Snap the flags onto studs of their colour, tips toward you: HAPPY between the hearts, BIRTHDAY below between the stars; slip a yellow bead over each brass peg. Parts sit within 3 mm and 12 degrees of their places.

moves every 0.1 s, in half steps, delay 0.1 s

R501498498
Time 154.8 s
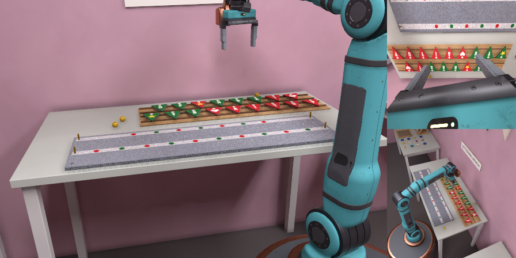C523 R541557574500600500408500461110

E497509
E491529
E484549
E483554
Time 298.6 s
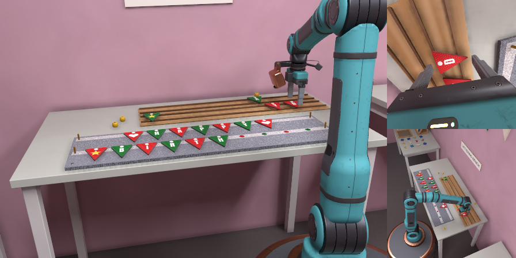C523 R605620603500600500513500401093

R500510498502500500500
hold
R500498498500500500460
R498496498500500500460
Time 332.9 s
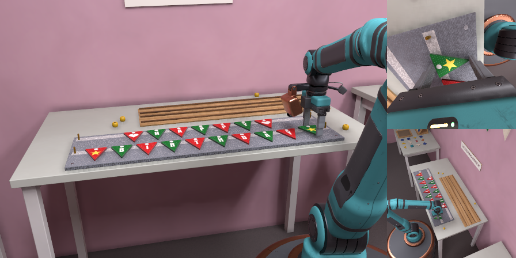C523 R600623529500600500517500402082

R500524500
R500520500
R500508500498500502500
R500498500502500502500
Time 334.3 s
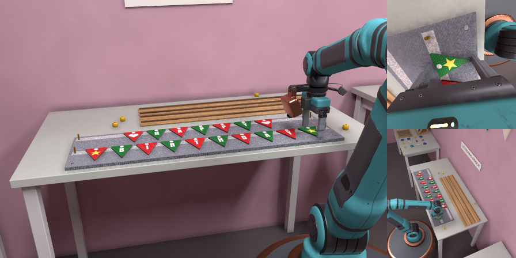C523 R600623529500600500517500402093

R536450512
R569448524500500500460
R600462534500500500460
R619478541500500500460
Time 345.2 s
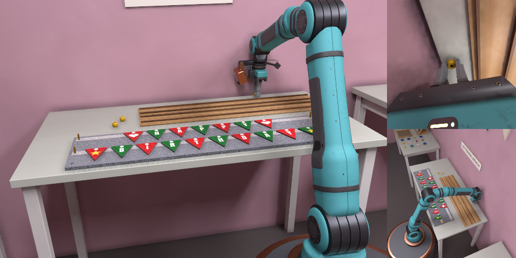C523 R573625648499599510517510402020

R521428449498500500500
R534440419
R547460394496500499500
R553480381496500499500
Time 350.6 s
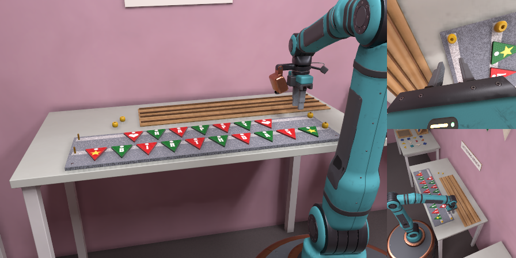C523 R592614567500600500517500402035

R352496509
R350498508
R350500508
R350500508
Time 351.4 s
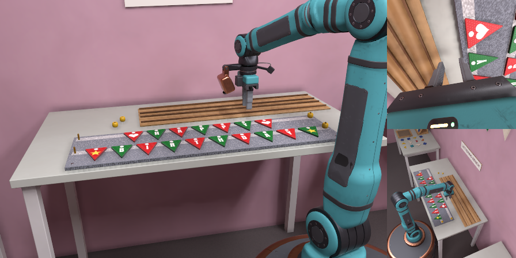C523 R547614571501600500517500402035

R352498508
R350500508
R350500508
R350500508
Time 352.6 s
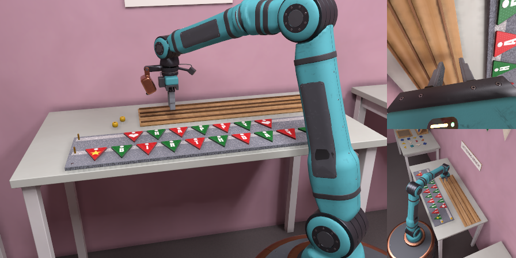C523 R471614576500600500517500402035

R354498509
R354498509
R356500509
R358504510
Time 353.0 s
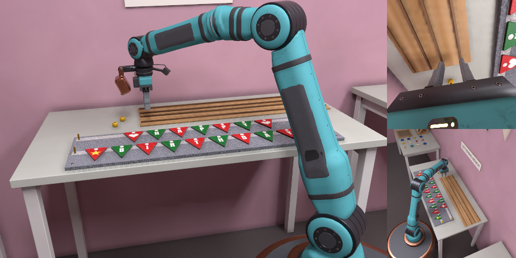C523 R447614578500600500517500402035

R375510508
R399518507
R435518503
R467512500
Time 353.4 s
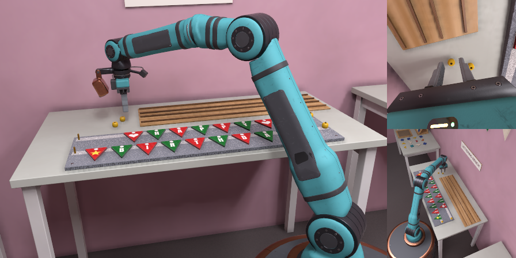C523 R430616579500600500517500402035

R488504500
hold
hold
hold
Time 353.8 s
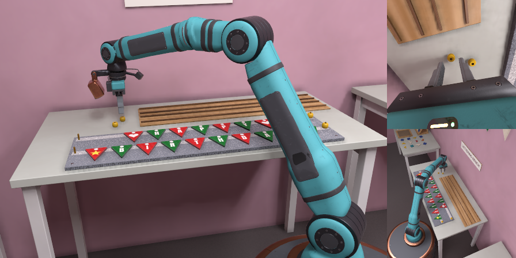C523 R427618579500600500517500402035

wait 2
R504496501
R506496501
hold
R504496499
hold
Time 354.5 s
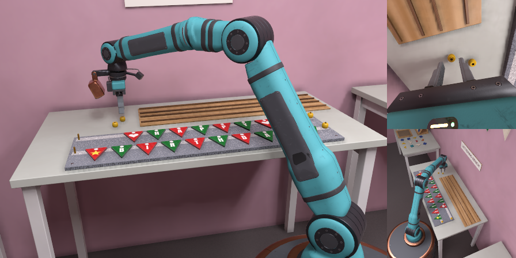C523 R427617579500600500517500402035

hold
R502516498
R502536498
R502548500
R500546500
R502528498
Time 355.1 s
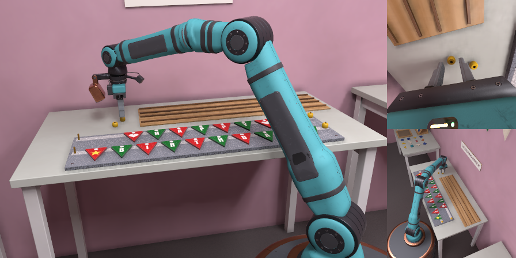C523 R427623579500600500517500402035

R502514498
hold
R502498498500500500464
hold
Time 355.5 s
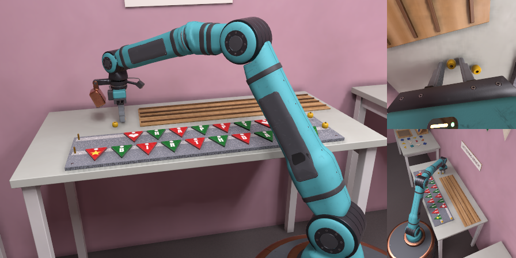C523 R427626579500600500517500402035

hold
hold
R502494500
R502476500
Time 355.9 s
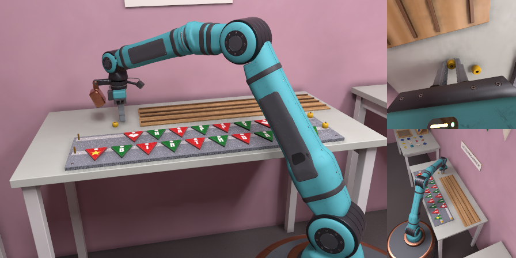C523 R427626579500600500517500402019

R501456496
R490434476
R476426451
R457438421
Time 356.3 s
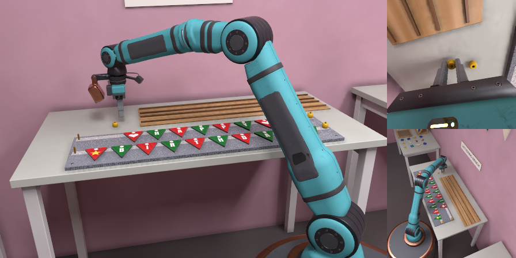C523 R427619577500600500517500402019

R445460397
R435480385
R434490379500500500500
R432494376
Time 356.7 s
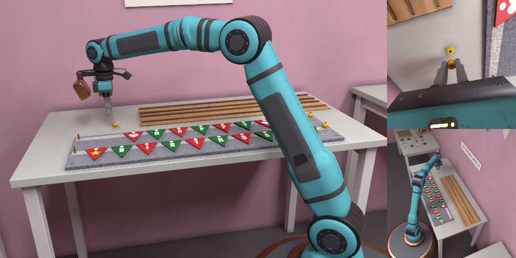C523 R416613559500600500517500402019

R432496376
R434498377
R436500381
R447502399
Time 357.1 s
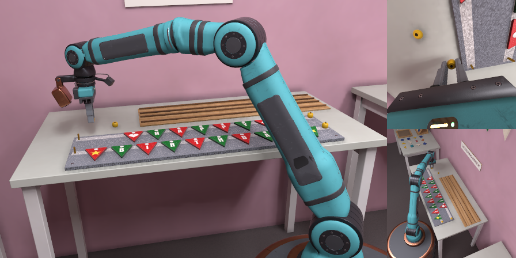C523 R406613541500600500517500402019

R459504422
R476502451
hold
hold
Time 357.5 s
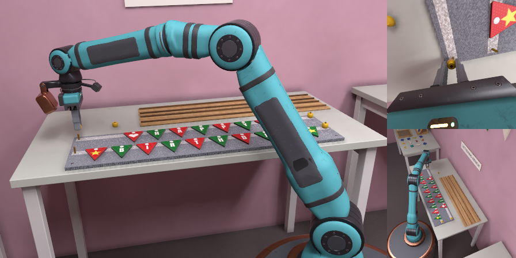C523 R399614529500600500517500402019

hold
hold
R502506498
R502516498
R500522498
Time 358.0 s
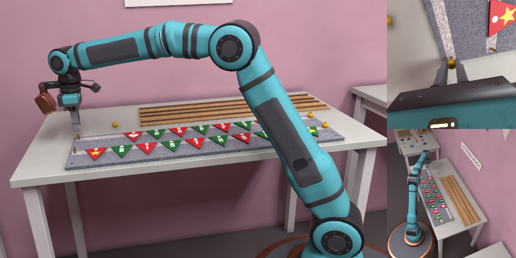C523 R399615528500600500517500402019

R500522500
R502524500
R502526500
R504526499
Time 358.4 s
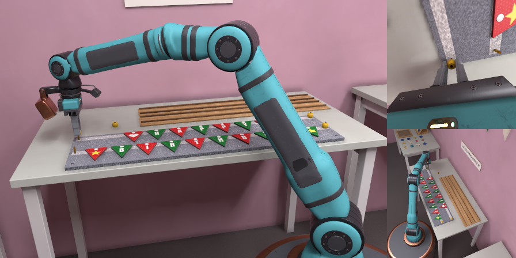C523 R399620529500600500517500402019

R502522498
hold
hold
hold
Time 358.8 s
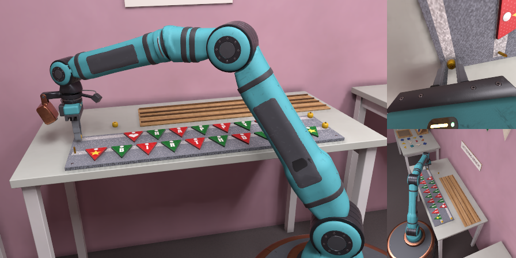C523 R399623529500600500517500402019

hold
R502498498500500500517
hold
hold
hold
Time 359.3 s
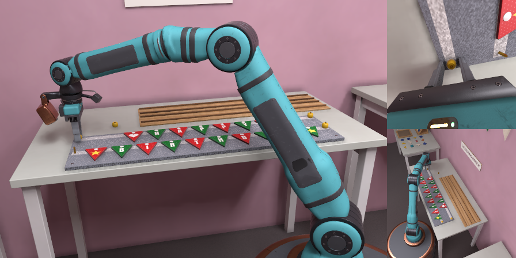C523 R399623528500600500517500402036

R502486500
R502468500
R512452514
R528444535
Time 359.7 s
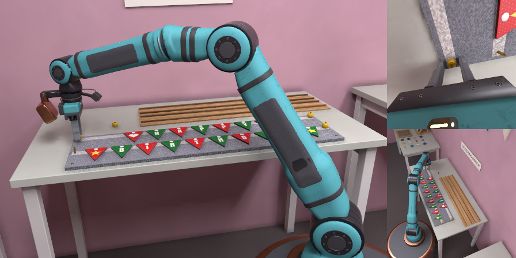C523 R399621529500600500517500402036

R546450563
R560466584
R568482597
R573492604
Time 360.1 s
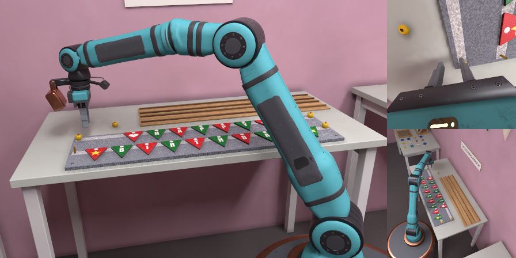C523 R406614539500600500517500402036

R575496605
R573502604
R565508593
R552518572
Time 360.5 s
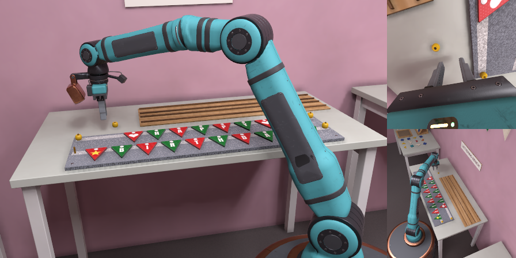C523 R417614556500600500517500402036

R536518547
R520512524
hold
R504498503
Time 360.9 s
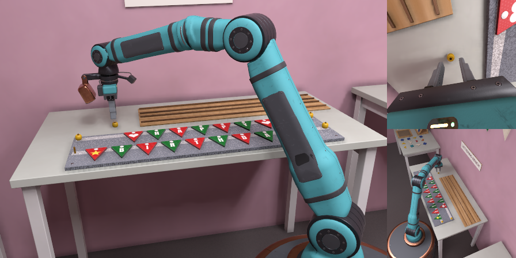C523 R423617564500600500517500402036

hold
hold
R502518498
R502538498
R502550498
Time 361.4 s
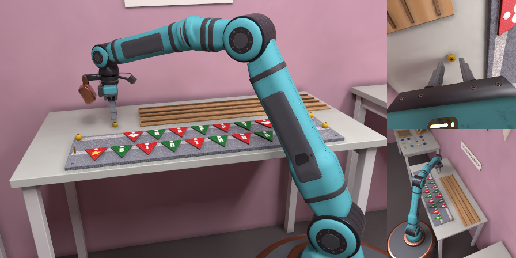C523 R423619564500600500517500402036

R502544500
R502528498
hold
hold
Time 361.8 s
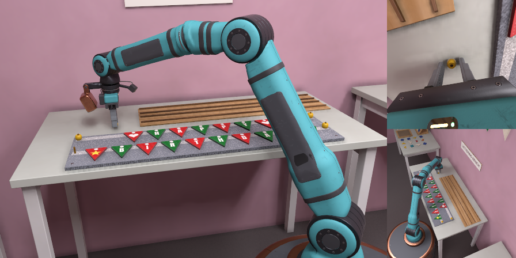C523 R423626564500600500517500402036

R502496498500500500464
R502496500
hold
hold
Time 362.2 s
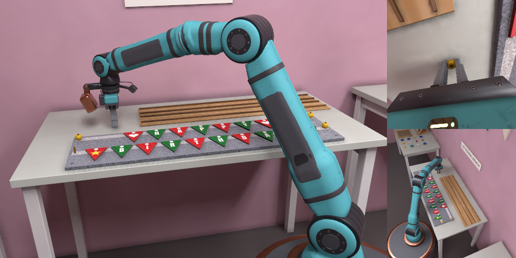C523 R423626564500600500517500402019

R502494498
R502478498
R501458494
R496436477
R488426453
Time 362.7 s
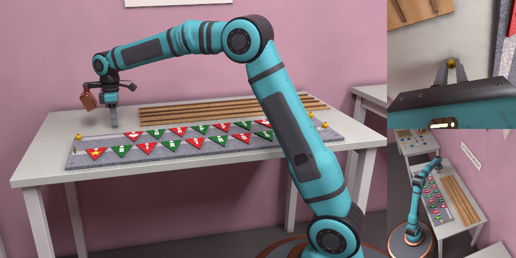C523 R423622564500600500517500402018

R477438421
R470458395
R466480380
R465490374
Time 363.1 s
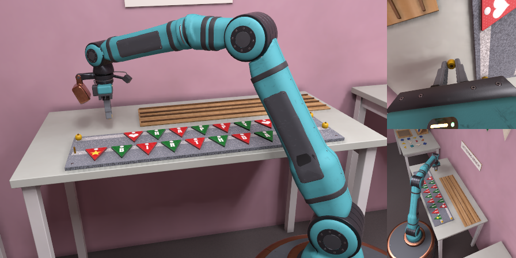C523 R419614554500600500517500402018

R464496372500500502500
R462496369
R464496370
R464496370
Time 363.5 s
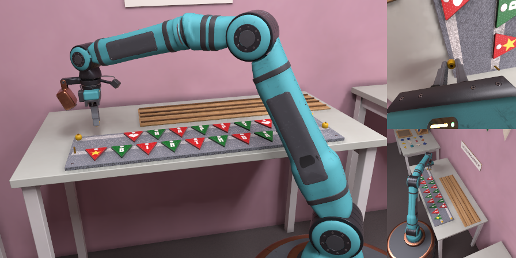C523 R413613533500600500517500402018

R464498372
R465500376
R470502395
R478504419
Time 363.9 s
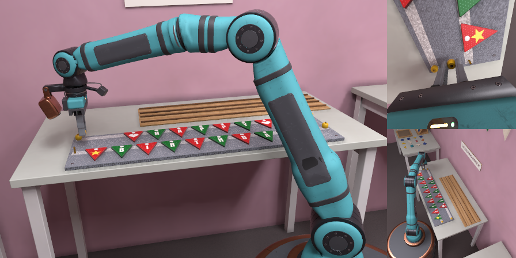C523 R406614510500600500517500402018

R487502449
hold
hold
hold
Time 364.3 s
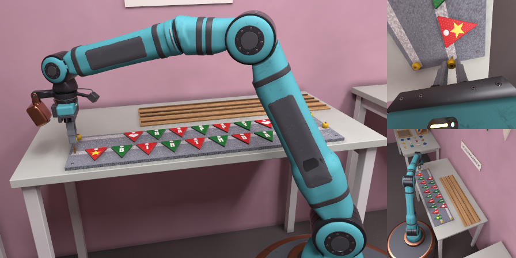C523 R404614502500600500517500402018

hold
R502506498
R500514500
R500520500
R502522500
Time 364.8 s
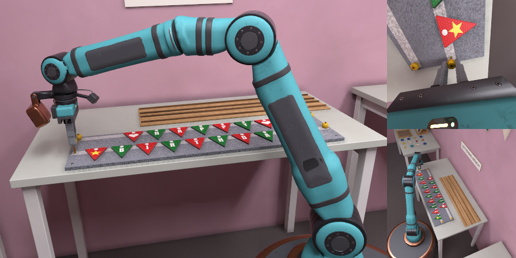C523 R403616501500600500517500402018

R504524499
R504526499
R502524498
R500522498
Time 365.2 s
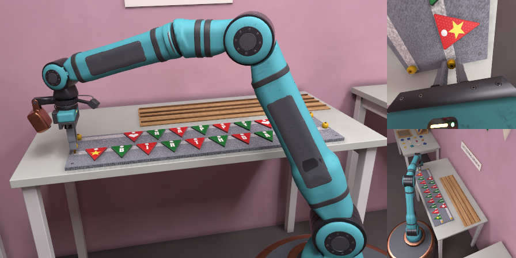C523 R403620502500600500517500402018

hold
R502506498
hold
hold
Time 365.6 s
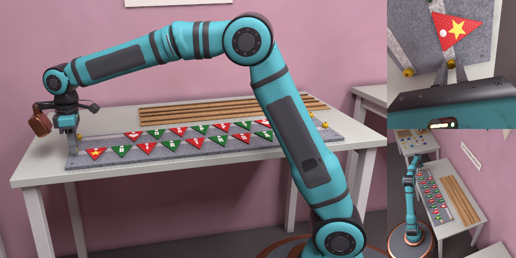C523 R403623501500600500517500402018

hold
R502498500500500500517
hold
hold
hold
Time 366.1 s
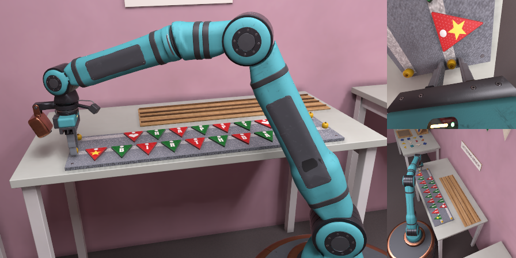C523 R403623502500600500517500402035

R502484498
R502464498
R502432498
R504400499
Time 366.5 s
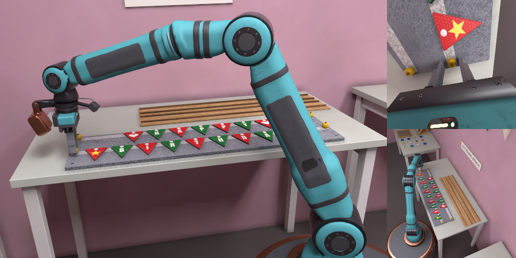C523 R403621501500600500517500402035

R508374501500500500540
R516360503500500500540
R527356507500500500538
R543360510
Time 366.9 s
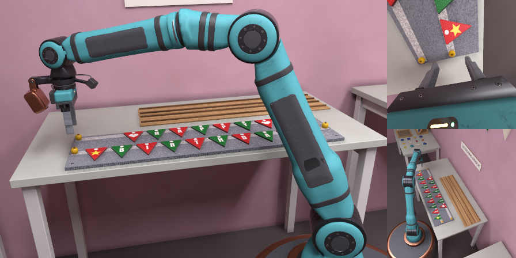C523 R405601502500600500517500402073

R568380516
R597416523
R609452527
R603478526
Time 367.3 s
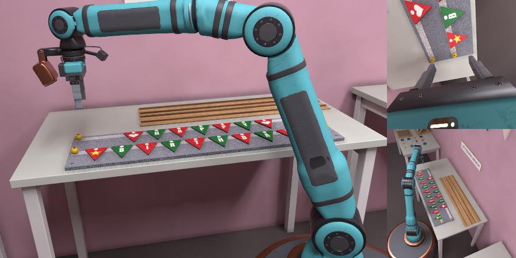C523 R416583505500600500517500402079

R574490519
R543498510
R520498503
hold
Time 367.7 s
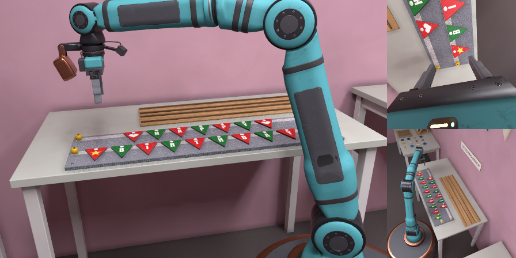C523 R427582508500600500517500402079

hold
hold
hold
hold
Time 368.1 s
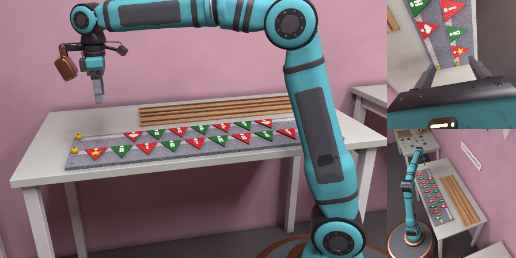C523 R427582508500600500517500402079

hold
hold
hold
hold
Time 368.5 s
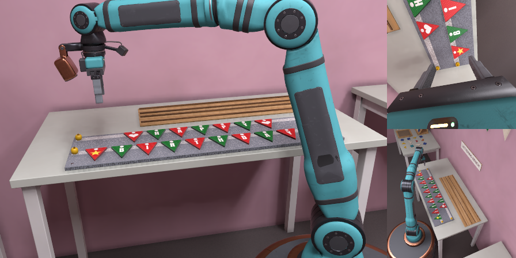C523 R427582508500600500517500402079

done
